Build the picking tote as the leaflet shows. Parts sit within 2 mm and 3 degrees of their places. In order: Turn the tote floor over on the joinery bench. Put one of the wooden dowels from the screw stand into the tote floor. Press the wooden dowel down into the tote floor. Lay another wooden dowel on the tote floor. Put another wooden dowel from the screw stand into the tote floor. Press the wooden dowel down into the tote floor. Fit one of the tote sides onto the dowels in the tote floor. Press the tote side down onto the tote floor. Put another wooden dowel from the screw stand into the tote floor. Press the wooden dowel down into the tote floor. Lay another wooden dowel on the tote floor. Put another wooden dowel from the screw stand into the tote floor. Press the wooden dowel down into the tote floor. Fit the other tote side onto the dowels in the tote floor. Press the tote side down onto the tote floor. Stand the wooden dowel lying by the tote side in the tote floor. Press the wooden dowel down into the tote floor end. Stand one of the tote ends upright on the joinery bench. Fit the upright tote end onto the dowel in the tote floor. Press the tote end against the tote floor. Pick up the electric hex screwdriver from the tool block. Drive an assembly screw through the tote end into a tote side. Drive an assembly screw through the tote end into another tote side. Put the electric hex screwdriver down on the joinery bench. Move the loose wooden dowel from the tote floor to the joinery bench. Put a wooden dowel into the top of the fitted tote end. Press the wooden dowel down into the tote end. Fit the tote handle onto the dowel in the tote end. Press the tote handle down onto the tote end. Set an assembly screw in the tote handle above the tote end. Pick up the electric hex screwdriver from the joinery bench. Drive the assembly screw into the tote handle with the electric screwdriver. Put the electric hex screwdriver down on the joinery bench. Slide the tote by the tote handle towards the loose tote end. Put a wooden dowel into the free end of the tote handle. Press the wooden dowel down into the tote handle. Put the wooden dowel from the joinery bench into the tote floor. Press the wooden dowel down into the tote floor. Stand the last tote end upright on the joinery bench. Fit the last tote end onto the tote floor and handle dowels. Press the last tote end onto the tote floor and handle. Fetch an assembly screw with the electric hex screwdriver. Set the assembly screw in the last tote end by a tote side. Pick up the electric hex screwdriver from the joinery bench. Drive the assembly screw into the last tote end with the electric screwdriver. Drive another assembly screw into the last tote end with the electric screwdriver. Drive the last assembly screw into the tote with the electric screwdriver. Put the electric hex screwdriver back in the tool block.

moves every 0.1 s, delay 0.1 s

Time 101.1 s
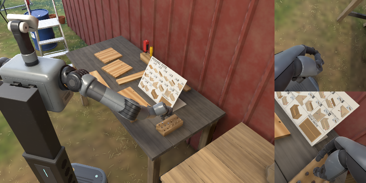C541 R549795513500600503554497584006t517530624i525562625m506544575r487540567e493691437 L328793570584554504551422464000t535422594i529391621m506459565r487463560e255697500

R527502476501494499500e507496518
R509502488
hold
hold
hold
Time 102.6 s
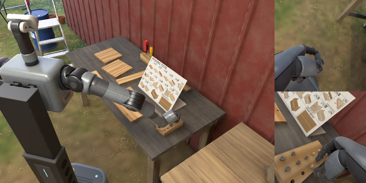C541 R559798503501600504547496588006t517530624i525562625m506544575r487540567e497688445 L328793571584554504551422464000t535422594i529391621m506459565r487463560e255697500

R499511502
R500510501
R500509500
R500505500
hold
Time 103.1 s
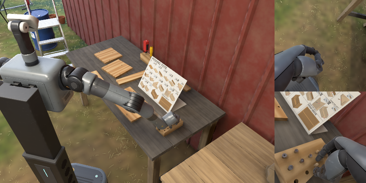C541 R559804504501600504546496588006t517530624i525562625m506544575r487540567e496693448 L328793571584554504552422464000t535422594i529391621m506459565r487463560e255697500

hold
Rt500503500i500497500
Rt500505500i500495500
Rt500505500i500494500
Rt500505500i500494500
Rt500505500i500494500
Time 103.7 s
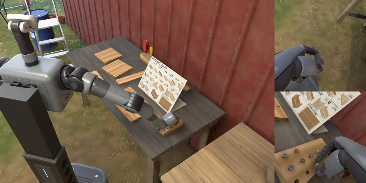C541 R559804504501600504546496588000t517535624i524557625m506544575r487540567e496694448 L328793571584554504551422464000t535422594i529391621m506459565r487463560e255697500

Rt500501500
Rt501504499i500495498m500500499r500500499
Rt501507497i500493496m500500497r500500497
hold
Rt501509497i499492497m500500497r500500497
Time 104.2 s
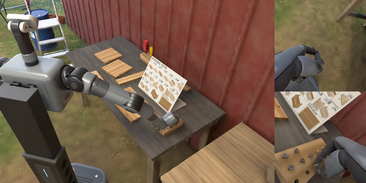C541 R559804504501600504547496588000t516536623i524554625m506544573r487540565e496694448 L328793571584554504552422464000t535422594i529391621m506459565r487463560e255697500

Rt502508498m500500497r500500497
Rm500500497r500500497
Rm500500497r500500497
hold
Rm500500497r500501498
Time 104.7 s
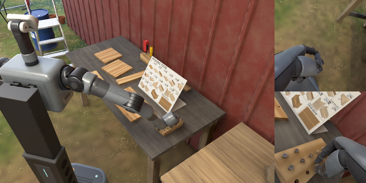C541 R559804504501600504547496588000t516537623i524554625m506544569r487540561e496694448 L328793571584554504551422464000t535422594i529391621m506459565r487463560e255697500

hold
hold
R500496499t503508498m500501498r500501499
R500491499
R500489500
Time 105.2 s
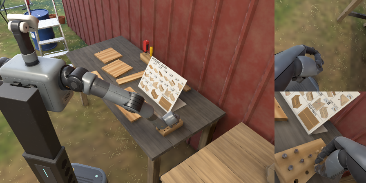C541 R559802504501600504547496588000t516537623i524554625m506544565r487542559e496693447 L328793571584554504552422464000t535422594i529391621m506459565r487463560e255697500

R500488500
R500486500
R499486500
R499491500
R500496500
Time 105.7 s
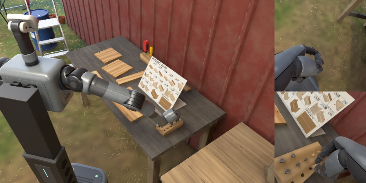C541 R559796504501600504547496588000t516537624i524554625m506545565r487542558e497687444 L328793571584554504551422464000t535422594i529391621m506459565r487463560e255697500

hold
hold
hold
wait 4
R483491511499501500500
R466481523499502500500
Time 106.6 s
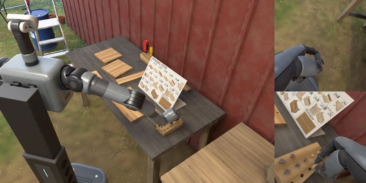C541 R558795504501600504547496588000t516537624i524554625m506545565r487542558e497686444 L328793571584554504552422464000t535422594i529391621m506459565r487463560e255697500

R459475528499502500500
R459474528500502499500
R461475529500503499500
R462476528500503500500
R462476528500502500500e496502494
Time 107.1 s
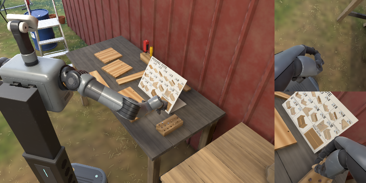C541 R536782519502600503551497586000t516537624i524554625m506545565r487542558e492686430 L327793570584554504551422464000t535422594i529391621m506459565r487463560e255697500

R462477528499503500500e498503498
R461479528499503500500e499507502
R460482528500502500500e500510505
R460487528500502499500e501514511
R462493527499503500500t504508498e500519514
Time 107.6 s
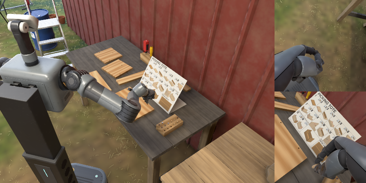C541 R515770534503600502555497583000t516537624i524554625m506545565r487542558e490689429 L328793571584554504551422464000t535422594i529391621m506459565r487463560e255697500

R463498527500503500500e498525517
R462503527500502500500
R462509527499502500500
R462514526499503500500
R463520526500503500500
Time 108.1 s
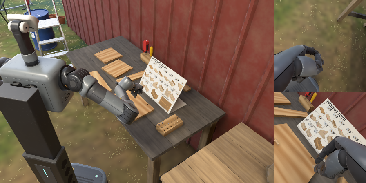C541 R494772549504600500559498580000t517537624i524554625m506545565r487542558e488703439 L328793571584554504552422464000t535422594i529391621m506459565r487463560e255697500

R463523526500502500500
R462526526500502499500
R463527526500502499500e480529533
R463528526499502500500e479524533
R463528526499503500500e476523533
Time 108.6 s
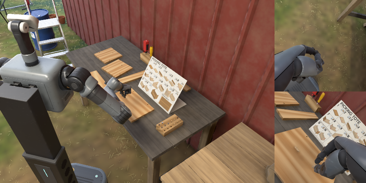C541 R473785563505600499563498578000t517537624i524554625m506545565r487542558e479722456 L328793571584554504552422464000t535422594i529391621m506459565r487463560e255697500

R463528526500503500500e473521533
R463527526500502500500e472517532
R463527526500502500500e471514533
R466525524500502499500e472511532
R479515514
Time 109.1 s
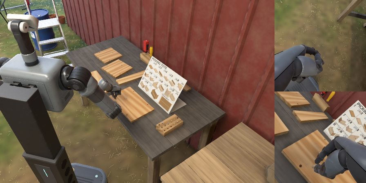C541 R452801577505600497567498574000t517537624i524554625m506545565r487542558e463732474 L328793571584554504552422464000t535422594i529391621m506459565r487463560e255697500

R493505505
hold
hold
hold
hold
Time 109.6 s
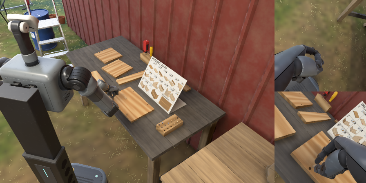C541 R449803580506600498567498574000t517537624i524554625m506545565r487542558e459734479 L328793570584554504552422464000t535422594i529391621m506459565r487463560e255697500

R500500500500501500500
hold
hold
R500503500499500502500
R500506500499500504500
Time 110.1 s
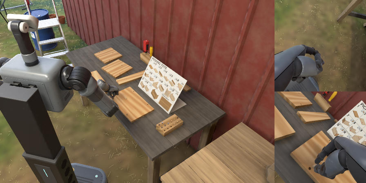C541 R449803580505600497568498574000t517537624i524554625m506545565r487542558e459734479 L328793571584554504551422464000t535422594i529391621m506459565r487463560e255697500

R500504500
R500502499
R500502500t501509498
R500505500
R500506500
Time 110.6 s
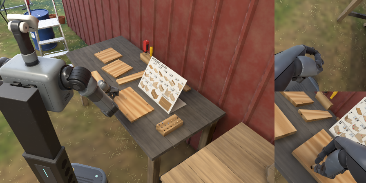C541 R449806580502600497568501574000t517537624i524554625m506545565r487542558e458734479 L328793571584554504551422464000t535422594i529391621m506459565r487463560e255697500

R500505500499500500500
R500503500
hold
hold
Rt503506498i500494498
Rt501502499i500498499
